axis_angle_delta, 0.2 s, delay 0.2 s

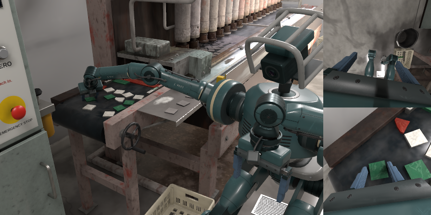R 290 -881 816, -18 -59 -79, -96 28 0, 57. L 395 132 930, 0 0 -100, 0 -100 0, 110. Base. Camera 955 395 1433, -61 -66 -44, -73 68 -2

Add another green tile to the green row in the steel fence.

right position: 0.0 0.0 -0.1; rotation: -0.68 -0.72 0.11 0.1; gripper: 4.3
left position: 0.0 0.0 0.0
